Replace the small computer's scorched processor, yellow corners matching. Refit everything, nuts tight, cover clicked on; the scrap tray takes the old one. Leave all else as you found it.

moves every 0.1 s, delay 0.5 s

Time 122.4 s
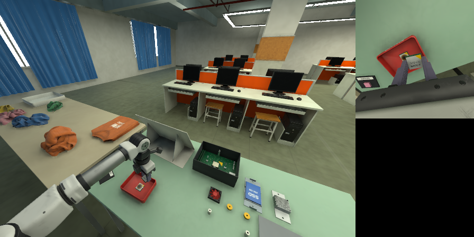C531 R465641339499600499575500434033e415586263

R559494506500497499500
R558494510500497499500
R558495513500497500500
R557496517500496500500
R555497520500496500500
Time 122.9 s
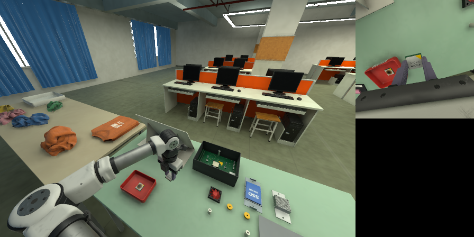C531 R495637338499600498580499440033e422584283

R553498524501496499500
R551500528501496499500
R549502533501497499500
R546504537500497500500e549505527
R542507540501497500500
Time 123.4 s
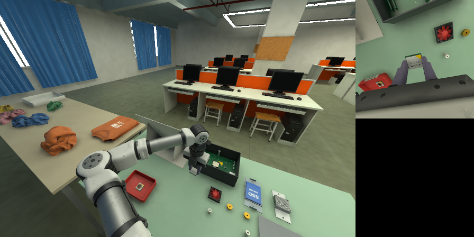C531 R524634345499600497583499445033e440580308

R538512541501498500500
R531518538501499500500
R523523533501499499500
R513530523
R505535512
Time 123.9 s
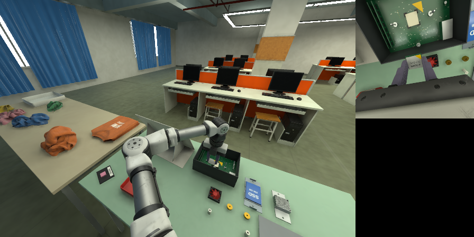C531 R550635361500600497587499450033e465580325

R501537505
R499535502500500500500
R499526501
R499517500
R499507500
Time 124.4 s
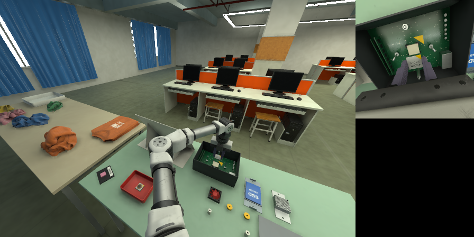C531 R563647376500600498588499452033e484585332

hold
R500500500
hold
hold
R500501500
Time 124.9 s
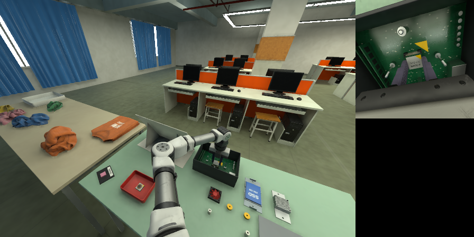C531 R563661377500600498588499452033e486592332

R500502500
R500504500500500501500
R500504500
R500504500
R500504500
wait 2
R500502500500500500513
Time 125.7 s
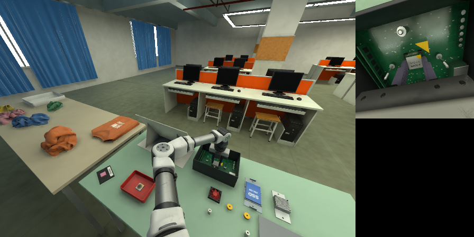C531 R563662377500600498588499452033e486593332

hold
hold
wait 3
R500499500
hold
hold
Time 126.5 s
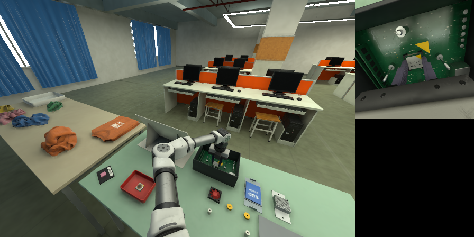C531 R563663377500600498588499452033e486594332

hold
R500495500
R500488500
R500477500
R500468499500500500524
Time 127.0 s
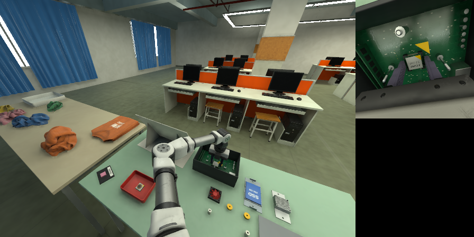C531 R563663377499600498588499452046e486594332

R501460499
R504457497
R510462491
R519470483
R530480473e515492502
R539488466500499500500e522496503
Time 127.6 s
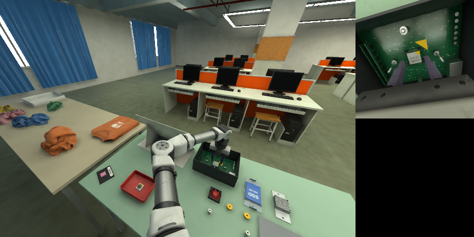C531 R563655377499600498588500452046e485589332

R543497462e525502503
R545501462
R545507461
R544511461
R544513461500500499500
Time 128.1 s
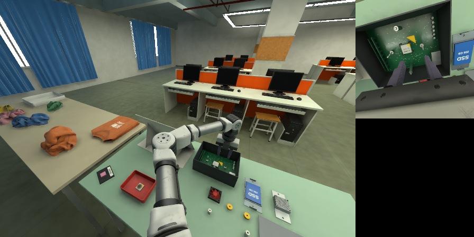C531 R570637371499600498588500452046e489580333

R543514461
R543516462
R543517463
R542519463
R539520465
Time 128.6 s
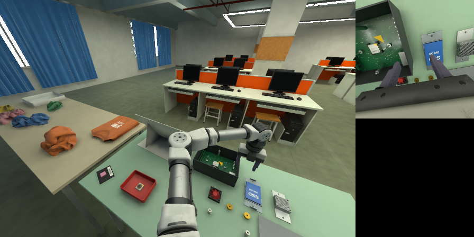C531 R593638351499600498588500453070e505581334

R534519470501500499500
R527517477
R517514485
R510510491
hold
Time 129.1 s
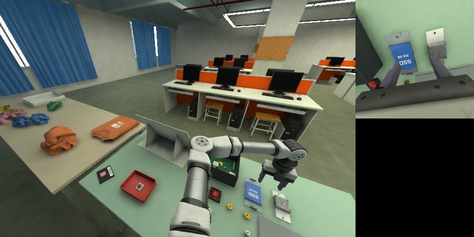C531 R615647331499600498588500453070e525585332

hold
R500500500
hold
R500501500
R500505500
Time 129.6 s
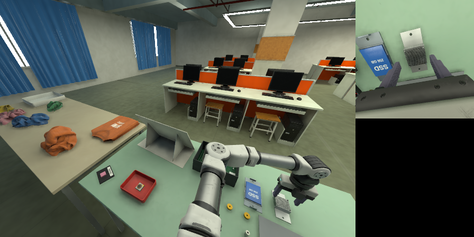C531 R626654321500600499588500453070e537589328

R499510501
R500516501
R500519501
R500519500
R499515500500500500460
R500509500500500500460
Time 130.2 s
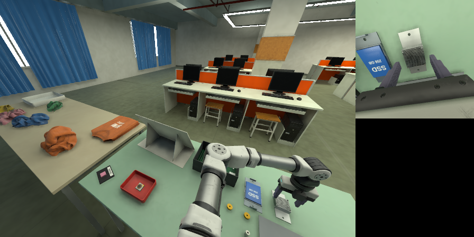C531 R627656320500600499588499453070e537590328

R500505500500500500460
hold
R500500500500500500460
R500500500500500500490
R500500500500500500490
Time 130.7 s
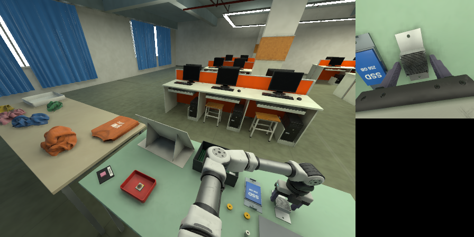C531 R627665320500600499588499453070e538594327

R500500500500500500490
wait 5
R500496500
R499490500
R498480502500502500500
R495472505500505500500
R487465511500512500500
R479463518500518500500e477483509
R471465526500522500500e471487510
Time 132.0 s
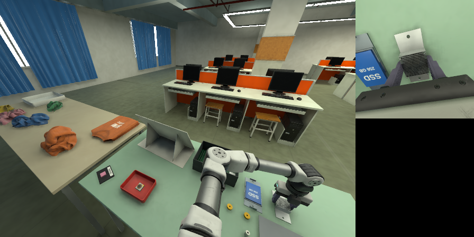C531 R627665320500600499588499453055e538594327

R466469530500525501500e466487510
R463474533500527501500
R462479534500528500500
R461482534500528500500
R459485535500528500500
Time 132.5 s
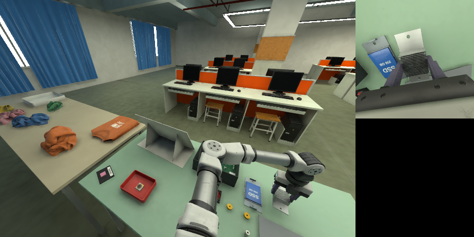C531 R622651325500600499580499440055e532587330

R459488536500528500500
R459490536500528500500
R459493536500527501500
R458496537500527501500
R458500537500528500500
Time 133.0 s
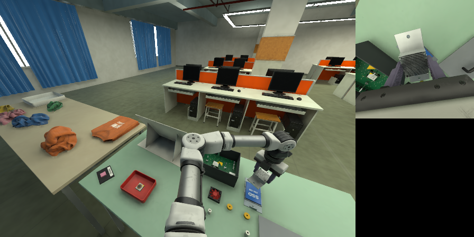C531 R603639341500600499543499410055e513581334

R459503536500528500500
R462509533500525500500
R467515529500521500500
R477521521501515500500
R486523512501510500500
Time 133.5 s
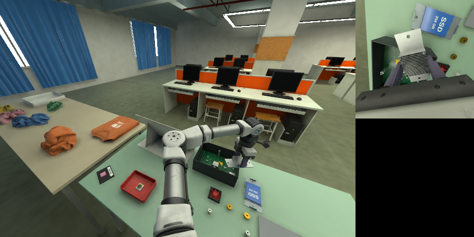C531 R582634360500600499495499400055e496579334

R494519505
R498512502500502500500
R500505500
hold
hold
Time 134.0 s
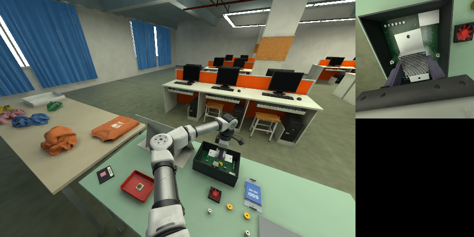C531 R564640376501600499456499410055e485583332

hold
R500501500
R500502500
R500503500
R500503500
